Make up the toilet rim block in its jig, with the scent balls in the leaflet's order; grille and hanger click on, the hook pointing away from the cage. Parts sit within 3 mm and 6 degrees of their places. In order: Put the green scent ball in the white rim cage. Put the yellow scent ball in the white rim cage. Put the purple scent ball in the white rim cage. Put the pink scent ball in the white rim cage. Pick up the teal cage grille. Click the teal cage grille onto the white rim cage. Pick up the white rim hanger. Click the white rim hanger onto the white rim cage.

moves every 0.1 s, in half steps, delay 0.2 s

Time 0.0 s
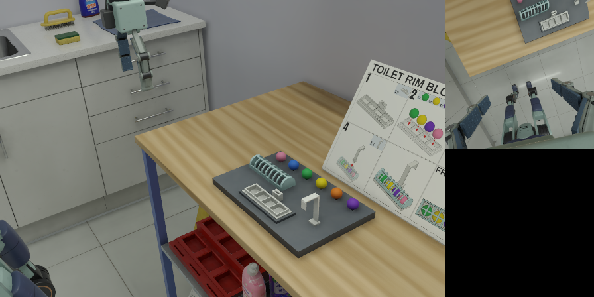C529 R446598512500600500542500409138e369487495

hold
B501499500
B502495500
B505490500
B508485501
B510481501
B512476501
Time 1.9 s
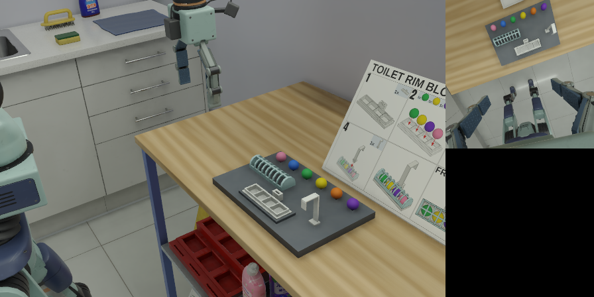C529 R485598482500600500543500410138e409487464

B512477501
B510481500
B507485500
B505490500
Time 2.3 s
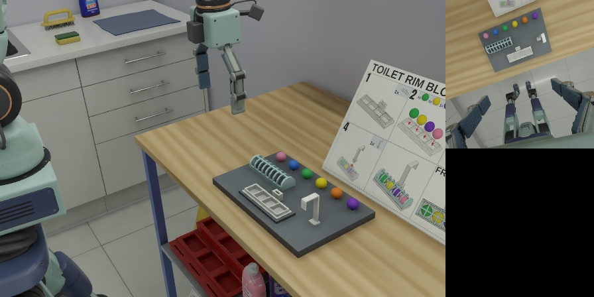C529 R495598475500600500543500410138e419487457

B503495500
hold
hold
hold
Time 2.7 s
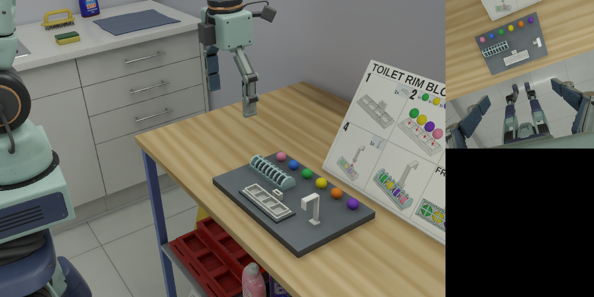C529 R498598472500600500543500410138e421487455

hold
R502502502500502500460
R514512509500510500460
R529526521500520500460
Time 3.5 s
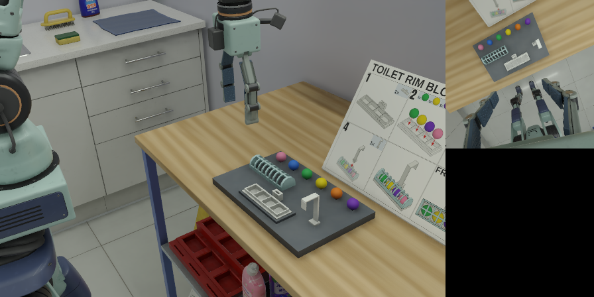C529 R505604477500600500525500403092e432492462

R560556543502550498470
R560556543502550498500
R562556542502550498500
R562558542500550498500
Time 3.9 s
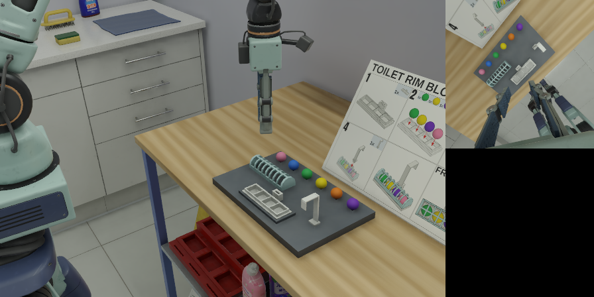C529 R519617487499600500488499401040e446503472

R562560542500552498500
R560560541502552498500
R557562539502552498500
R552566536502550498500
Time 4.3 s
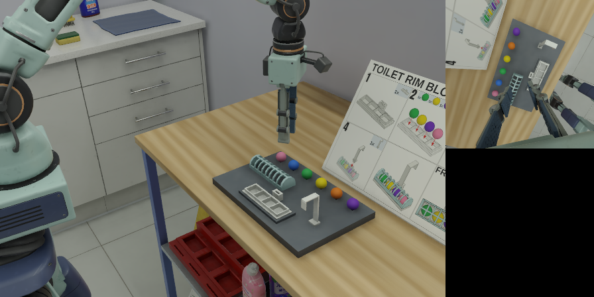C529 R532630496499600499452499412040e458519481

R541568528502548498500
R528566519502544498500
R516552509501536496500
R507538503500528498500
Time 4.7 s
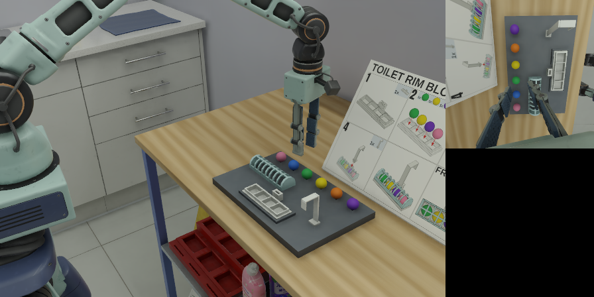C529 R541645503499600500423499436040e466535487

R500518500500516498500
hold
hold
hold
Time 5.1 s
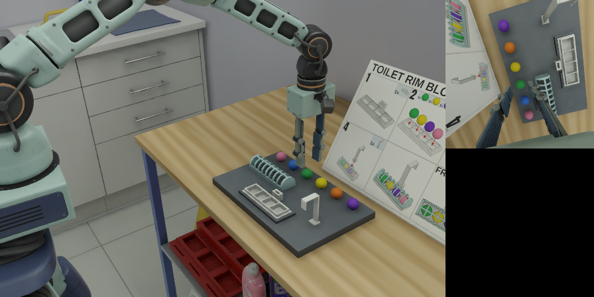C529 R543652504500600500413500450040e467538489

R498514500
R496528503500498500500
R496534501
R498532500
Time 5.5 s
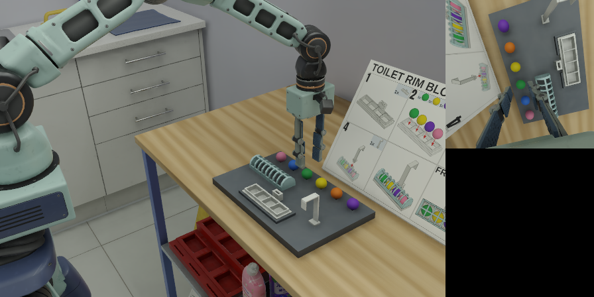C529 R542653504500600500414500450040e467539489

R498528500
R500520502
R500510502500498500500
hold
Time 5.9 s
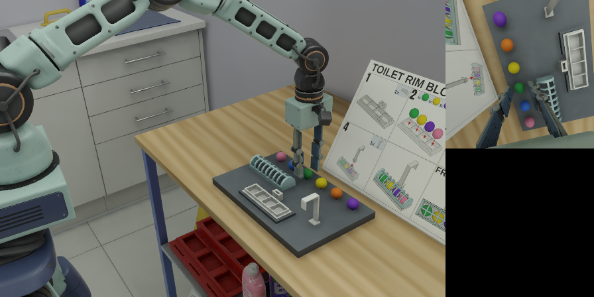C529 R542660504500600500414500449040e469542489

R500500498500500500500
hold
R502500500500500500482
hold
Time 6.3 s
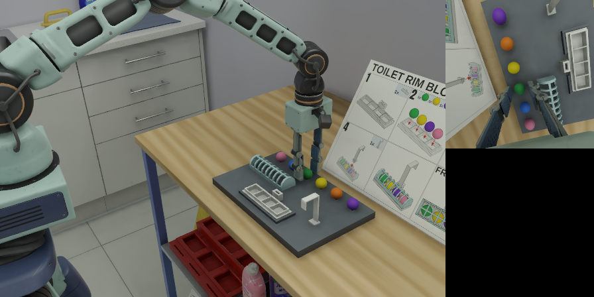C529 R542661504500600500414500449040e469543489

R500500500
hold
hold
hold
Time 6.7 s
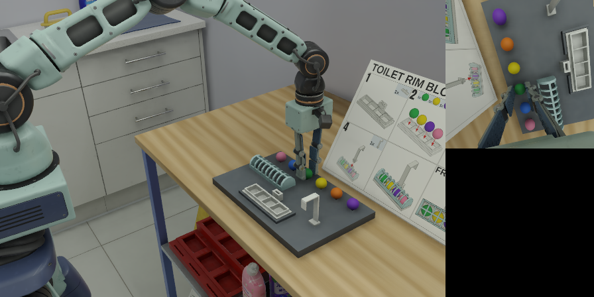C529 R542661504500600500414500449026e469543489

R500496500
R498480498
R491460496
R469450488
R445454479
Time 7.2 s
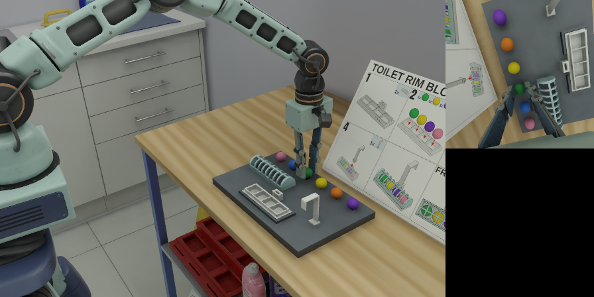C529 R542658504500600500414500449026e467539489

R427470472
R418488468
R416500469
R418504468
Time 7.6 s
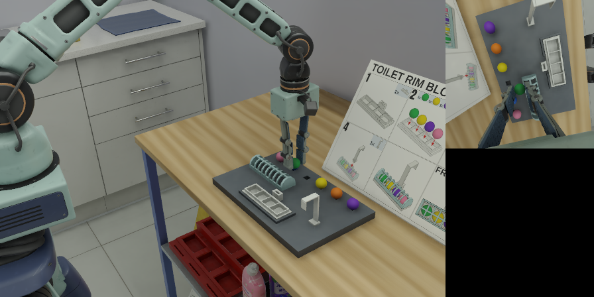C529 R529649499501600500414501449026e458523488

R422510469
R433516473
R457524482
R482526492
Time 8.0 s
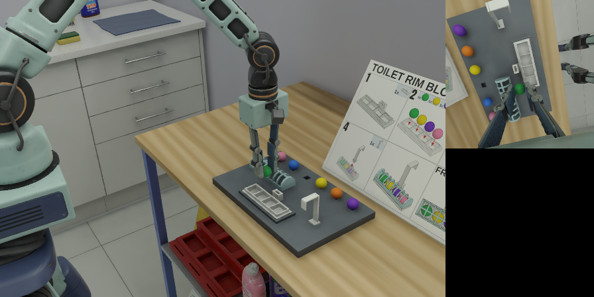C529 R512651492501600500414501449026e452514485

R495518497
R500506500
hold
hold
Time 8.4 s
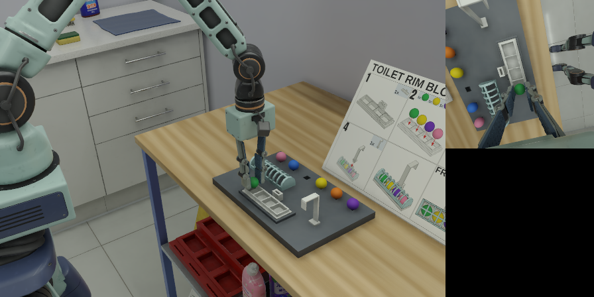C529 R508655490500600500414500449026e453516485

R502506500500502500500
R504512497
R504516497
R502514500
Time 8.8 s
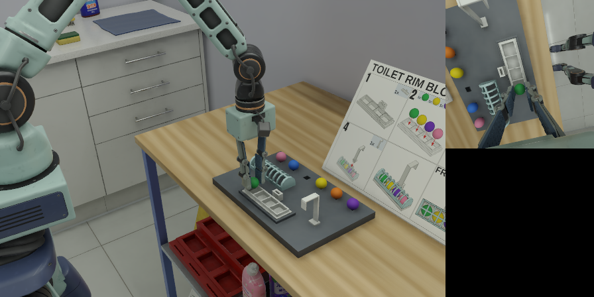C529 R508656490500600500414500449026e453517486

hold
hold
hold
hold
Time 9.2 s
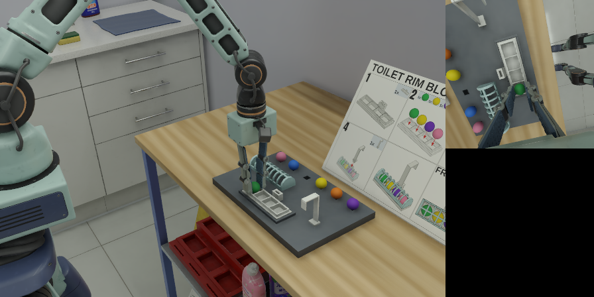C529 R508658490500600500414500450026e455518486

R500500500500500500514
hold
hold
hold
hold
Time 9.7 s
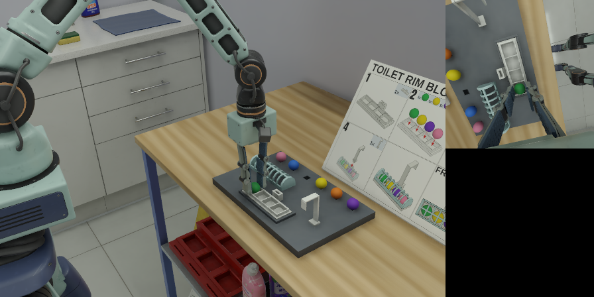C529 R508658490500600500414500450038e454518486

hold
R502490500
R504470499
R523462501
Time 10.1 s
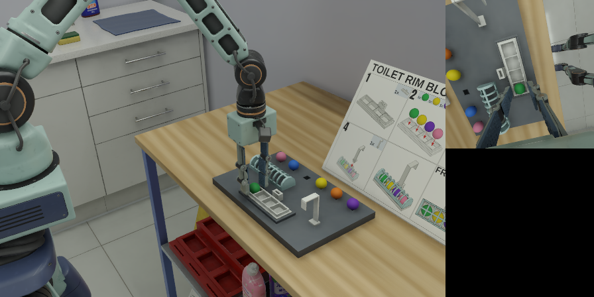C529 R509657490500600500414500450040e454517486

R556472505
R581486506
R591494506
R591498506
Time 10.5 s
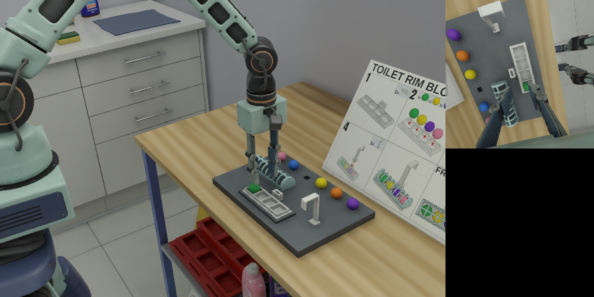C529 R519651491500600500414500449040e456519485

R589500506
R587502504
R583502505
R566506505
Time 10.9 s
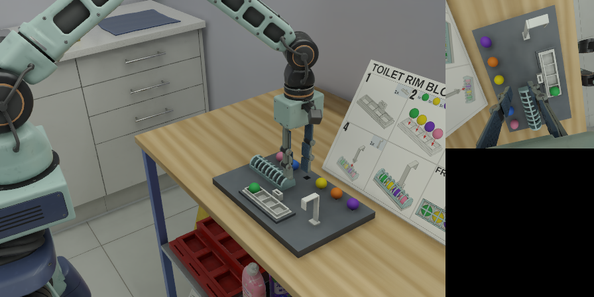C529 R539651492499600499414499449040e466531484

R540512504
R519512502
hold
hold
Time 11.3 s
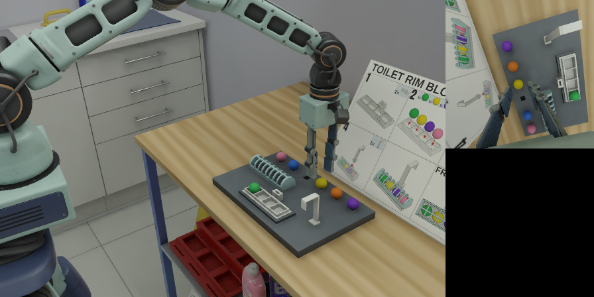C529 R548653493499600499414499449040e472541482

hold
hold
R502510502
R502520502
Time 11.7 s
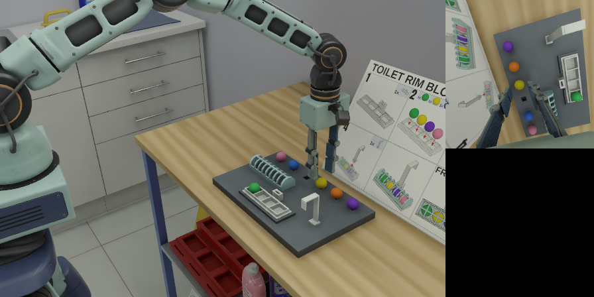C529 R548653493500600500414500449040e472540482

R502526500
R500524500
R500522500
R500518500
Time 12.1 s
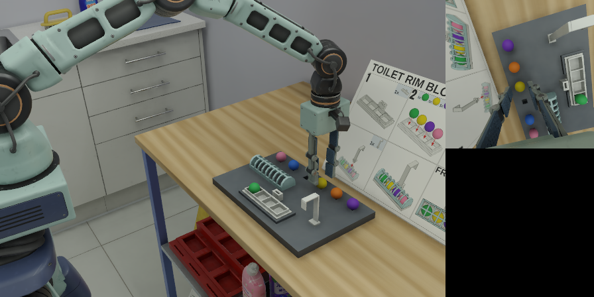C529 R549658493500600500414500449040e473544483

R500510500
hold
hold
R500500500498498500500
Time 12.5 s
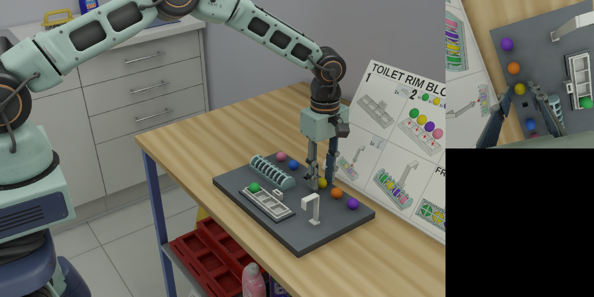C529 R549661493500600500414500449040e473545483

hold
R500500500500500500500
R500500500500500500483
hold
hold
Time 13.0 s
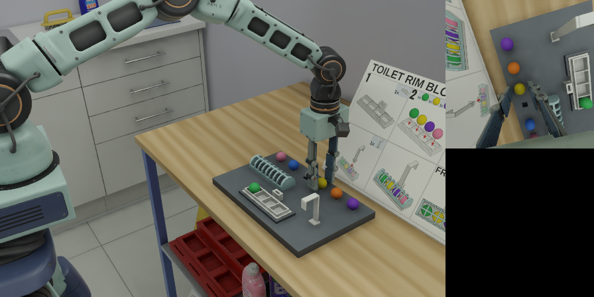C529 R549661493500600499414499449040e473545483

hold
hold
hold
hold
hold
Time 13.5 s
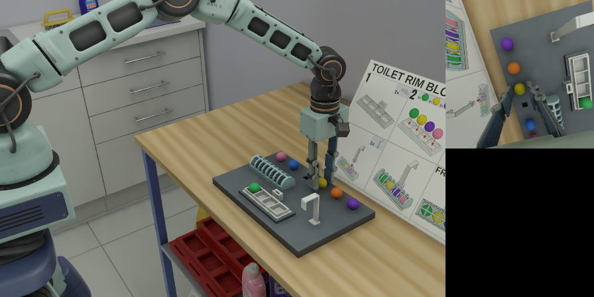C529 R549661493500600499414499449026e473545483

R500496500
R498478500500500500496
R491460498
R470450492500492500500e473444506
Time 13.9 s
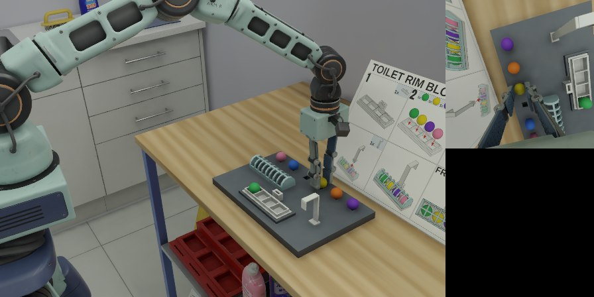C529 R548659493500600499414499449026e473544483

R446452485500482500500
R429468482500472500500
R418488480500464502500
R416500479498460502500
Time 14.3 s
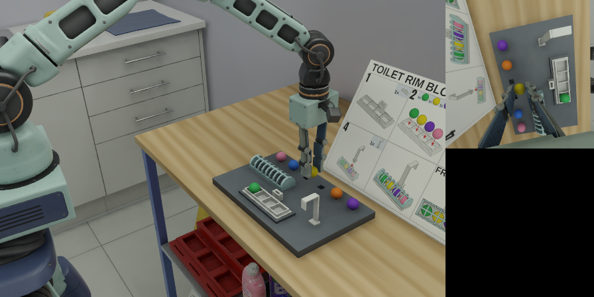C529 R538649490501600500421501438026e465529483

R415500477498460502500
R416506479498468502500
R422514479500478502500
R448524486500488502500
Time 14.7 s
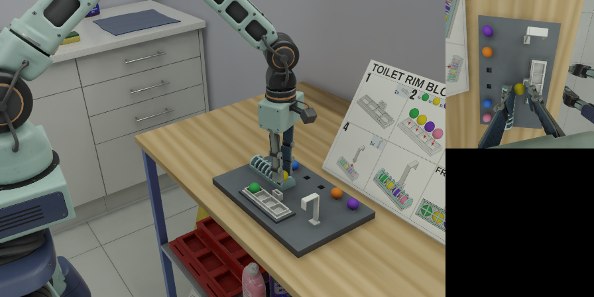C529 R520650485501600499441500419026e457516479

R474530493
R491530498
R498524498
R500516500
